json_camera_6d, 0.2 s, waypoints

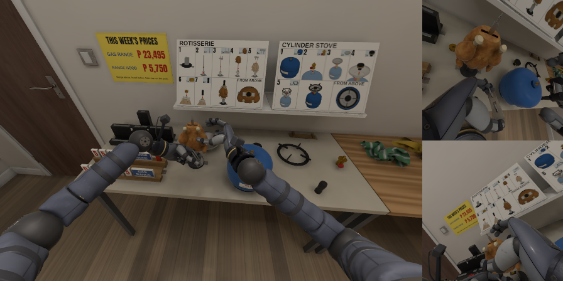R -23 -34 574, -86 -14 48, 40 -77 49, 63, tips 15 8 124, 23 86 125, 6 85 125, -10 40 66, -21 39 60. L -52 79 636, 85 53 6, -2 13 -99, 67, tips 15 -7 124, 23 -89 125, 7 -89 125, -10 -43 56, -22 -42 51. Base. Head -10 41. Camera 670, 0 -76 -65
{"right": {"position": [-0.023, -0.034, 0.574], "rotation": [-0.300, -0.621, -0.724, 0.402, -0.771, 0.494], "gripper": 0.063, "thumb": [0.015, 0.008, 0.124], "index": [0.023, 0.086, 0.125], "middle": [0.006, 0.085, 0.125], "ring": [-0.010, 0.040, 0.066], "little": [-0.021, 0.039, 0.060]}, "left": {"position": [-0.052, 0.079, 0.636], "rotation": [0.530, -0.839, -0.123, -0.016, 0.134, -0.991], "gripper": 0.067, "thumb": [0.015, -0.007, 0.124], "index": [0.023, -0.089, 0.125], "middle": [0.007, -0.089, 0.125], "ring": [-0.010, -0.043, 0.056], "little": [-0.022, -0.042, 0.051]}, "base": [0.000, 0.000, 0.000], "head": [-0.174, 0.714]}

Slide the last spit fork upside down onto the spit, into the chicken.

{"right": {"position": [-0.025, -0.035, 0.555], "rotation": [-0.269, -0.574, -0.773, 0.379, -0.801, 0.463], "gripper": 0.056, "thumb": [0.015, 0.015, 0.124], "index": [0.023, 0.082, 0.125], "middle": [0.006, 0.081, 0.125], "ring": [-0.010, 0.040, 0.065], "little": [-0.021, 0.039, 0.059]}, "left": {"position": [-0.061, 0.059, 0.614], "rotation": [0.436, -0.898, -0.052, -0.062, 0.027, -0.998], "gripper": 0.052, "thumb": [0.016, -0.025, 0.123], "index": [0.023, -0.079, 0.125], "middle": [0.006, -0.079, 0.124], "ring": [-0.010, -0.043, 0.056], "little": [-0.022, -0.042, 0.051]}, "base": [0.000, 0.000, 0.000], "head": [-0.175, 0.714]}
